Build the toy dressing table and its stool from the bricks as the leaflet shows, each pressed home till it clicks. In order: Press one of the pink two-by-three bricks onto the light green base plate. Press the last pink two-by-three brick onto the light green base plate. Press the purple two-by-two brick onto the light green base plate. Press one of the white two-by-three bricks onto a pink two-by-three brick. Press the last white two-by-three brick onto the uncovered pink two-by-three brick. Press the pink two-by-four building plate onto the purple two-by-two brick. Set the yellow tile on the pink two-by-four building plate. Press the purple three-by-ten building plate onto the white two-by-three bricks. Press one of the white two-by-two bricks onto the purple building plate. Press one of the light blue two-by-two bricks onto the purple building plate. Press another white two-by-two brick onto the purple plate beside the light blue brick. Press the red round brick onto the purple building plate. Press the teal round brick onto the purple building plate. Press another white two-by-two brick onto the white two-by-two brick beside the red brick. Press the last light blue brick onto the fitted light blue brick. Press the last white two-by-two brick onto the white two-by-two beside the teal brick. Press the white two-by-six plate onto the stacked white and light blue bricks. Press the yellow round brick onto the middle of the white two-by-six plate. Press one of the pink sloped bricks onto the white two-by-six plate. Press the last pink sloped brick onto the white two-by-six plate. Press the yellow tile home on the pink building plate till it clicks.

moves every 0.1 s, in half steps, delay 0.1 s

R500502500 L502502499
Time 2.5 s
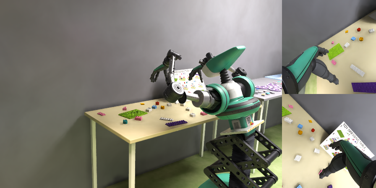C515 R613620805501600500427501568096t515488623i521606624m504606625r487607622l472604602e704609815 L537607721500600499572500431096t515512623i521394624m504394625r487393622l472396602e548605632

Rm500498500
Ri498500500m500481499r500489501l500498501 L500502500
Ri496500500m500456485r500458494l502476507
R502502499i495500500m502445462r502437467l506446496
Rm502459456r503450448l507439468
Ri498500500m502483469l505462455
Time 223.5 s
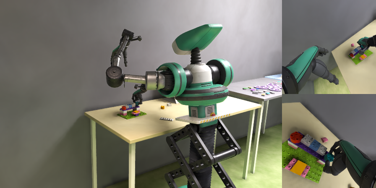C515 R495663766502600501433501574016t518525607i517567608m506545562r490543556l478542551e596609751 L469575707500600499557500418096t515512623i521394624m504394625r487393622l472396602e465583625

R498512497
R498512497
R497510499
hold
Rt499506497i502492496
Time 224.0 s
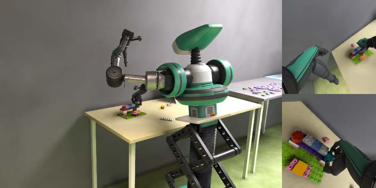C515 R494665765502600500432501574016t518525607i517566608m506545562r490543556l478542551e595610751 L469575707500600499557500418096t515512623i521394624m504394625r487393622l472396602e465583625

R500506500t499507497i502490496
R501506497t499508496i502489495
R502506496t500510496i502488494
Rt499511496i502487494
R500508500t500512495i503485493
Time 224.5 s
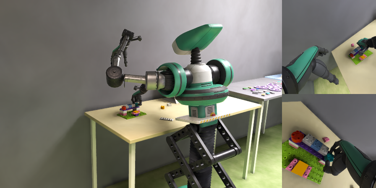C515 R494665765502600501433501574016t518525607i517567608m506545562r490543556l478542551e596610751 L469575707500600499557500418096t515512623i521394624m504394625r487393622l472396602e465583625

R501516502
R501524502
R500530500i502486493
R500530500
R500532500
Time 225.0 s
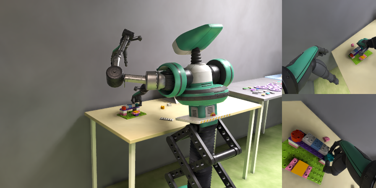C515 R494666765501600501433500574016t518525606i519567608m506545562r490543556l478542551e595611750 L469575707500600500557500418096t515512623i521394624m504394625r487393622l472396602e465583625

hold
R501516502
R501506502
R500504500
R500504500
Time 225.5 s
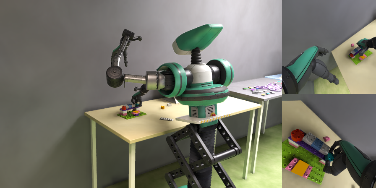C515 R494667765501600500432501574016t517525606i519567607m506545562r490543556l478542551e596611750 L469575707500600499557500418096t515512623i521394624m504394625r487393622l472396602e465583625

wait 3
R500504500t500506498i500493498
R500502500t500500499i500499500
Rt500499500i500501500
R501498502t500498500i500502500
R501492502t500497500i500502500
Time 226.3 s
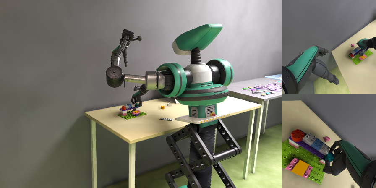C515 R494666765502600500432501574017t517524607i519568608m506545562r490543556l478542551e595611750 L469575707500600499557500418096t515512623i521394624m504394625r487393622l472396602e465583625

R501482502t500497500i500503500e500478507
R504466502t498492501i499509500m500499504r500498504l501498502
R513454511500502500500t497488508i497513507m500498507l500499502
R541462529500508500500t498486513i497515513m500499508r500498507l500499504
R568478550500512500500t499491511m500500506r500500504l500499503
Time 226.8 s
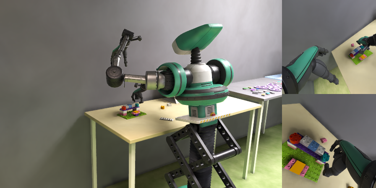C515 R495660766502600501433501574030t516516609i517577610m506544566r490541559l478541552e597607752 L469575707500600499557500418096t515512623i521394624m504394625r487393622l472396602e465583624

R587496562500514500500t498496506m500500505r500500504l501498505
R588502563500514500500r500500502e578490528
R588508563500514500500t499500500r500500502l501499503e577488523
R587508562500512500500t502500500r500500502l500500502
R588510563498512501500
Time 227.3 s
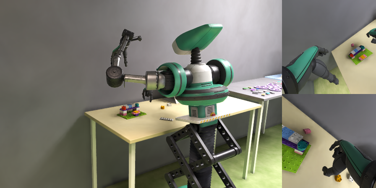C515 R517657782501600501443500582044t514507620i515587621m506543574r490541565l479539558e615606759 L469575707500600499557500418096t515512623i521394624m504394625r487393622l472396602e465583625

R588510563498514501500r500499501
R588512563500514500500
R587510562500514500500e567486502
R587510562500512500500e564482501
R588510563500514500500e562484497
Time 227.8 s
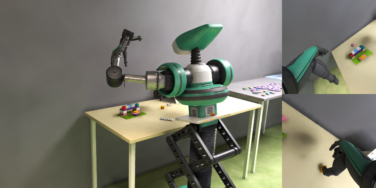C515 R539659798500600500453500588044t515507621i515587621m506543574r490540566l478539559e633606760 L469575707500600499557500418096t515512623i521394624m504394625r487393622l472396602e465583625

R587514562500514500500e557488493
R584516561500514500500
R576520555500512500500
R562526544500510500500
R536530525
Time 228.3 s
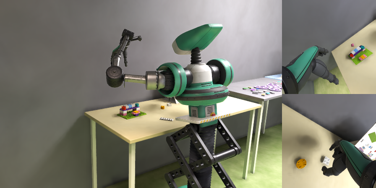C515 R559663813500600500463500593044t515507621i515587621m506543574r490540566l478539559e647604758 L469575707500600499557500418096t515512623i521394624m504394625r487393622l472396602e465583625

R513532511500502500500
R501522502
R500514500
hold
hold
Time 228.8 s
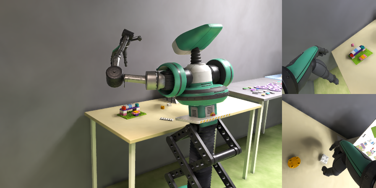C515 R562668815500600500464500593044t515507621i515587621m506543574r490540566l478539559e648606758 L469575707500600499557500418096t515512623i521394624m504394625r487393622l472396602e465583625

hold
R497518499t500504494i500495492
R497534499t500505492
R497546499500502500500t500504492i500496492
R497544499t500504493i501496493
R498534501t501504494i501495495
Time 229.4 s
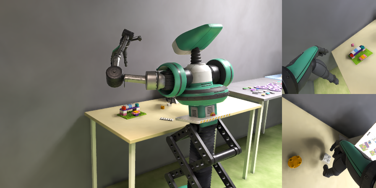C515 R562673815500600500465500594036t515512613i515582613m506543574r490540566l478539559e647608757 L469575707500600499557500418096t515512623i521394624m504394625r487393622l472396602e465583625

R500524500t500504495i500495497
R500514500t500504497i500496499
R499510498t500504499i500495500
Rt501505500i501495500
Rt501504500i501495500
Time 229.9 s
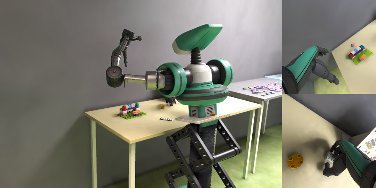C515 R562679815500600500465500594026t516518606i516574608m506543574r490540566l478539559e646610757 L469575707500600499557500418096t515512623i521394624m504394625r487393622l472396602e465583625

Rt501503500i501495500
Rt500502500i500495500
Rt500502500i500495500
R501500502t500504500i500495500
R500490500t500503499i500496498r500500499
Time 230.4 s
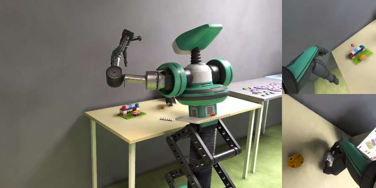C515 R562679815500600500465500594018t517522607i517567608m506543574r490540566l478539559e646610757 L469575707500600499557500418096t515512623i521394624m504394625r487393622l472396602e465583625

R498478497t501508497i502493496m500500497r500500497l501500497e508480505
R483462487501496502500t501512496i502489494
R464454475500494500500m500500497r500500497
R438452456500490500500t500513496i502486494m500500497r500500497l501500497
R418458442500490500500m500500497
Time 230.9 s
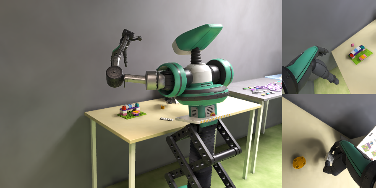C515 R559672813500600500463500593016t517524607i517567608m506543571r490540563l479539557e646607758 L469575707500600499557500418096t515512623i521394624m504394625r487393622l472396602e465583625

R407464435500490500500t501513495m500500497r500500497e446492512
R403470433499490498500m500500497r500500497l500500498e436492511
R404472432499488498500e432494508
R404476432498488501500m500500497r500501498l500501498e429496503
R403476433498488501500e425494499
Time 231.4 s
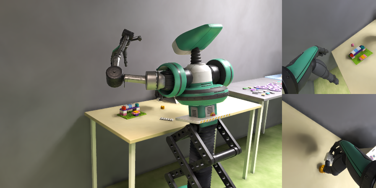C515 R536662797500600500455500589016t518525607i517567608m506543566r490540559l479539553e632607760 L469575707500600499557500418096t515512623i521394624m504394625r487393622l472396602e465583625

R403476433500490500500e420492495
R403478430500490500500m500501498r499501499l500501499e416492493
R403480430500488500500e414492487
R403482433500488500500e413490480
R403482433501488502500t500512495m500501500r500501499l500501499e412486474
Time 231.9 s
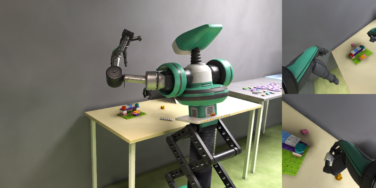C515 R512656779500600499446501584016t518525607i517567608m506544563r490541557l479541552e611606758 L469575707500600499557499418096t515512623i521394624m504394625r487393622l472396602e465583625

R403484430501490502500
R403486430500490500500
R402488431500490500500
R404494432500488500500e412478444
R415502437501490502500e422470445
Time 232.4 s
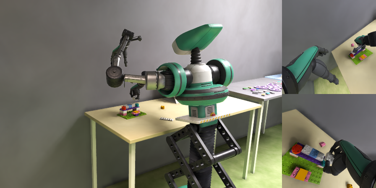C515 R487652762501600499438501579016t518525607i517567608m506545563r490542556l478542551e588604748 L469575707500600499557500418096t515512623i521394624m504394625r487393622l472396602e465583625

R430514451501492502500e436474450
R459526471e462490465
R482532490
R497524499
R500516500500498500500
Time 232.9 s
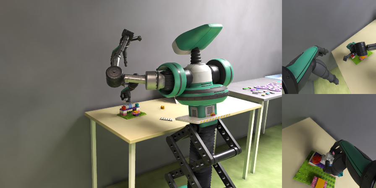C515 R473655752501600500434501575016t518525607i517567608m506545563r490542556l478542551e575602736 L468575707500600499557500418096t515512623i521394624m504394625r487393622l472396602e465583624

hold
hold
hold
hold
hold
hold
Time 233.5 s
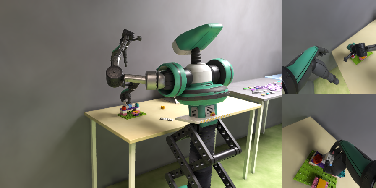C515 R473657751501600500433501575016t518525607i517567608m506545563r490542556l478542551e575602736 L469575707500600499557500418096t515512623i521394624m504394625r487393622l472396602e465583624

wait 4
R501510502
R499518503
R498522501
R500516500
hold
R503506501
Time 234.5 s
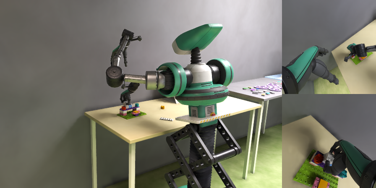C515 R473660752501600500433501575016t518525607i517567608m506545563r490542556l478542551e574604735 L469575707500600499557500418096t515512623i521394624m504394625r487393622l472396602e465583624

R499506503
R498506501
R497506499
R498506497
R500506496t499512495r500501500
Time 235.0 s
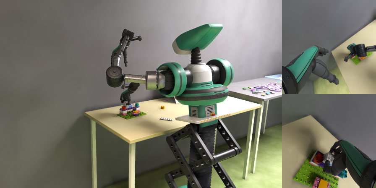C515 R473660752501600500433501575016t518525607i517567608m506545563r490542556l478542551e574604735 L469575707500600499557500418096t515512623i521394624m504394625r487393622l472396602e465583624

R502506496
R502506499
R500510500
R500516500
R500524500
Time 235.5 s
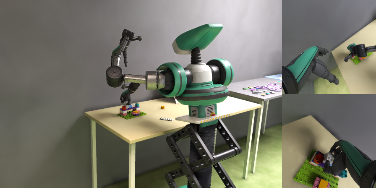C515 R473660752501600500433500575016t517525607i517567608m506545563r490543556l478542551e574604735 L469575707500600499557500418096t515512623i521394624m504394625r487393622l472396602e465583624

R501532502
R501534502
R501532502501500497500t501512496
hold
R499518503
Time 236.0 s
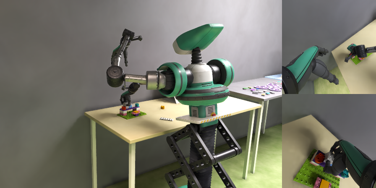C515 R473662751500600501433500574017t517525606i517567607m506545563r490543556l478542551e574605734 L469575707500600500557500418096t515512623i521394624m504394625r487393622l472396602e465583624

R499508503
R499506503
hold
hold
hold
Re503508501
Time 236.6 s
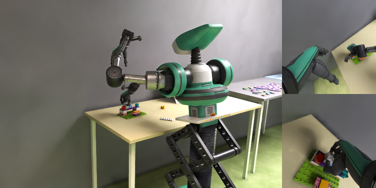C515 R473662752501600500433500574016t517525607i517567608m506545563r490543556l478542551e574605735 L469575707500600499557500418096t515512623i521394624m504394625r487393622l472396602e465583624

Re504524495
Re504534488
R501508502500500500500e502534485
Re501532483
R501510502e499532479
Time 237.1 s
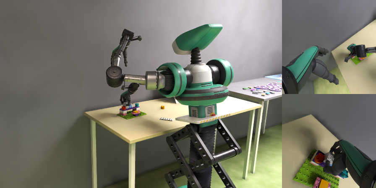C515 R473662752501600500433500574016t517525607i517567608m506545563r490543556l478542551e575611732 L469575707500600500557500418096t515512623i521394624m504394625r487393622l472396602e465583625

Re500522484
hold
hold
R501508502t500510496i502489495
R501506502t500504499i501495499
R501504502t500499500i500501500e502488511
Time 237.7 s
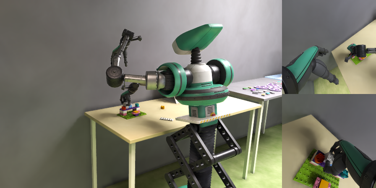C515 R472661752501600500433500574016t517525607i517567608m506545563r490543556l478542551e575616729 L469575707500600500557500418096t515512623i521394624m504394625r487393622l472396602e465583625

R501502502t500498500e501482513
R501494502t500497500i500502500e501480513
R503480501t499497500i499502500e500478516
R509460499t499495500i499506500m500500501r500500501l500500501e508470528
R521444499500502500500t498491503i498511501m500499505r500499502l500498504e519460542
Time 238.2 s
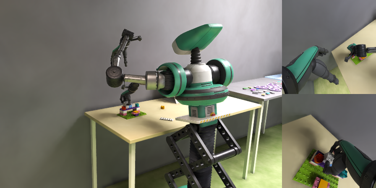C515 R473660752501600500433500574020t517522607i517569608m506545563r490543556l478542551e575613732 L469575707500600499557500418096t515512623i521394624m504394625r487393622l472396602e465583625

R548432501500506500500t498487511i498514510m500500506r500498506l501497504e541454564
R578432504500510500500t499490513i499512513m500500506r500499504l500499504e564464574
R597434506497512499500t499493509m500500505l500500502e576476571
R606438508497512499500i500503504m500499505r500500502l500500502
R608442512t498499501
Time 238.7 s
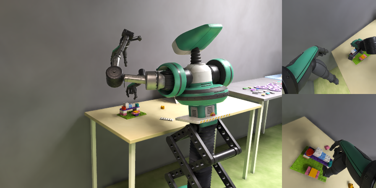C515 R487644753500600501438500578043t515507619i515587621m506545571r490541561l478540556e587606746 L469575707500600499557500418096t515512623i521394624m504394625r487393622l472396602e465583625

R608446516499498498500t501500500r500500502l501500502
R609450518499488498500t501500500r500500502
R611454521499480498500r500500502l500500502e608482539
R612456523499476498500r500500502e612488530
R612456526499472498500e615490519
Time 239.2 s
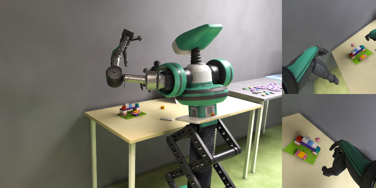C515 R514630756500600500435500576044t515507620i515588622m506544574r490541564l479540558e611604758 L469575707500600499557500418096t515512623i521394624m504394625r487393622l472396602e465583625

R612460526499472498500r500499501l501500501
R611460528500476500500
R612462530500482500500
R613464532
R612466534
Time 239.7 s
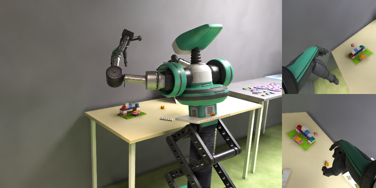C515 R538620762500600500421500562044t515507620i515588622m506544574r490540566l479539560e641602760 L469575707500600499557500418096t515512623i521394624m504394625r487393622l472396602e465583624

R613468536500504500500
R613470539500508500500
R613476539499510498500
R613486536499510498500
R616500532500510500500
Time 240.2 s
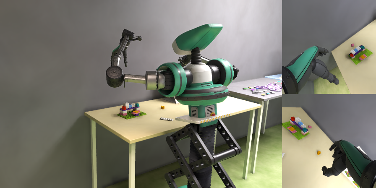C515 R569611773500600500422500563044t515507620i515588622m506544574r490540566l479539560e669594751 L469575707500600499557500418096t515512623i521394624m504394625r487393622l472396602e465583624

R614518529500508500500
R612534526499506498500e582428396
R606554520499504498500e565434395
R601566516e548450403
R594578513500502500500e534458414
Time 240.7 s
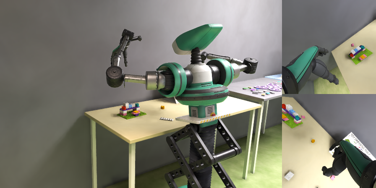C515 R595615779500600500426500568044t515507620i515588622m506544574r490540566l479539560e692577726 L469575707500600499557500418096t515512623i521394624m504394625r487393622l472396602e465583625

R591582510500504500500
R589586507500508500500
R586584506502514499500
R585584504502524499500
R579584503500534500500
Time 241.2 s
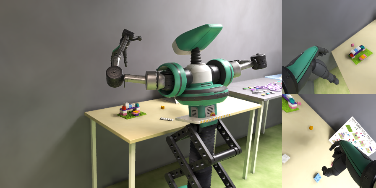C515 R618634782499600500429500571044t515507620i515588622m506544574r490540566l479539560e697568709 L469575707500600499557500418096t515512623i521394624m504394625r487393622l472396602e465583625

R573588500500538500500e501492483
R562592497500538500500e505508492
R543592497500530500500e507524503
R525586499500522500500
R512566500
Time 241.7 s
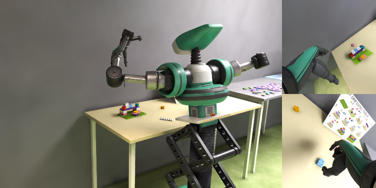C515 R637658782499600500454500589044t515507620i515588622m506544574r490540566l479539560e698569706 L469575707500600499557500418096t515512623i521394624m504394625r487393622l472396602e465583625

R504546500501506497500
R500528500
R498516501
R500508500
hold
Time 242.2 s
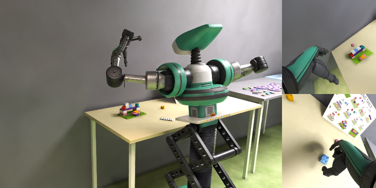C515 R639669782500600500460500591044t515507620i515588622m506544574r490540566l479539560e698575710 L469575707500600499557500418096t515512623i521394624m504394625r487393622l472396602e465583625

hold
R498518497t500504494i500495492
R496534498t500505492
R496544498t500504492i501496492
R497540499t500504493i501496493
R499532498t501505494i501495494
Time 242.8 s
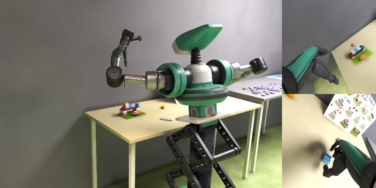C515 R638674782500600500459500591037t515511613i515582614m506544574r490540566l479539560e698577712 L469575707500600499557500418096t515512623i521394624m504394625r487393622l472396602e465583625

R499524498t501505495i501495496
R499516498t500504498i500496499
Rt500505499i500495500
R500504500t501505500i501495500
Rt501504500i501495500
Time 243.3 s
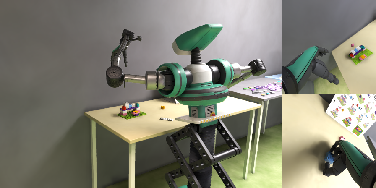C515 R638679782500600500459500591026t516518607i516575608m506544574r490540566l479539560e698580714 L469575707500600499557500418096t515512623i521394624m504394625r487393622l472396602e465583625

Ri501495500
Rt500502500i500495500
Ri500495500
Rt500503500i500495500
Rt500503499i501496498r500500499l500500499
